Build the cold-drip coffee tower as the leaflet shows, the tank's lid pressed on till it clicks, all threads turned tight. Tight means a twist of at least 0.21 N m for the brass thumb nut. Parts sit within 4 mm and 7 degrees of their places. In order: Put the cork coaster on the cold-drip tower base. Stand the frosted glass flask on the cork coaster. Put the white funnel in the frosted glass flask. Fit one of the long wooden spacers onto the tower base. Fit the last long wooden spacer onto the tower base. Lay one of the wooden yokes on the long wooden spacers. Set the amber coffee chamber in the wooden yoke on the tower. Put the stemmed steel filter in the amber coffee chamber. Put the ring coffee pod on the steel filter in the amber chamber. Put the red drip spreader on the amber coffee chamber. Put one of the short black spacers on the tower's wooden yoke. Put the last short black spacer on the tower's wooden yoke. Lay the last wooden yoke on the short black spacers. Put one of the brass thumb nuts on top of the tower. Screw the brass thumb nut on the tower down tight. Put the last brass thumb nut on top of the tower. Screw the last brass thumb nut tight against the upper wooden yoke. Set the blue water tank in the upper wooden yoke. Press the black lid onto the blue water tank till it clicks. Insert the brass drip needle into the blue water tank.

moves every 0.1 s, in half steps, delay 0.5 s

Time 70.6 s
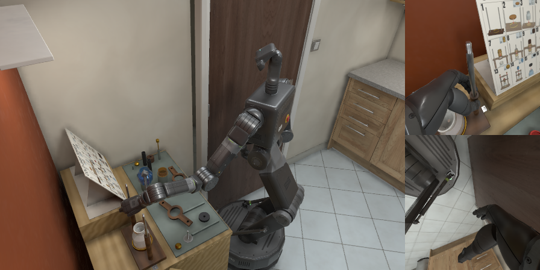C536 R585831641591542492467580550096t515488623i521606624m504606625r487607622l472604602e625774635 L413769481478585548591500542022t516473625i524437626m506436625r490457556l478458551e500756515

L516456506497500500500t499514500i500486500m500486500r500500502
L528452522495502496500t500517500i500483500m500483500r500500502
L556458541493504493500t500518500i500483500m500483500r500500502l501500501e512518516
L581470555490504490500t500516499i500484499m500483499
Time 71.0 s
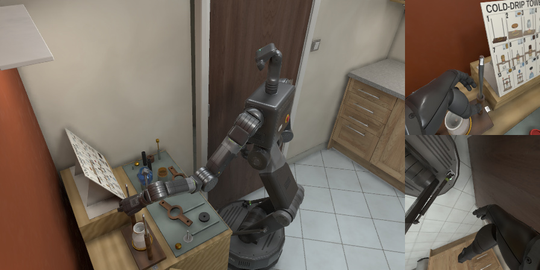C536 R585831641591542492467580550096t515488623i521606624m504606625r487607622l472604602e625774635 L415763476478585548591500542040t516481625i524426626m506426625r490459562l479460556e499754511

L596482566489504488500t500512498
L603490569489506488500t500506499r500501501l500501501
L603494572488506487500i500498500e567542501
L601494573488506487500e587536474
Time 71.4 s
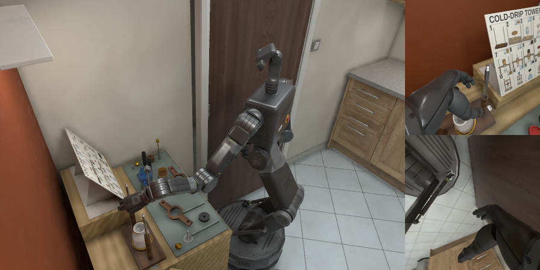C536 R585831641591542492467580550096t515488623i521606624m504606625r487607622l472604602e625774635 L419755475479586546591500541065t515493625i524413626m506413626r490459564l478460558e499753508

L590490571488508487500e586522456
L574486563489508488500e570506450
L549486551491506487500e549494448
L525494539492506489500e534486448
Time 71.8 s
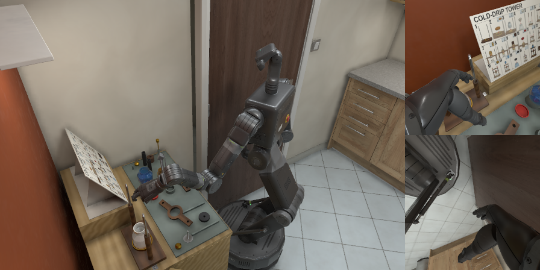C536 R585831641591542492467580550096t515488623i521606624m504606625r487607622l472604602e625774635 L436751485485590541592497539096t515510624i524397625m506397625r490459565l479461559e506760514

L510520527492506489500e543486450
L502550520490506490500e562490453
L502582516489504488500e581486452
L501604512487504489500e582490464
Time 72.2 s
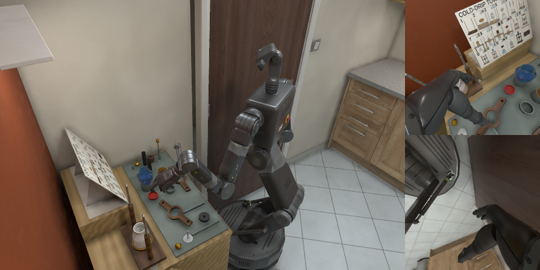C536 R585831641590542492467580550096t515488623i521606624m504606625r487607622l472604602e624774635 L454750498494594533593493536096t515510624i524397625m506396625r490460566l479461560e521765508

L501618509487506489500e570502487
L499624506487506489500e553512509
L496622505490504490500e540514518
L496616505490504490500
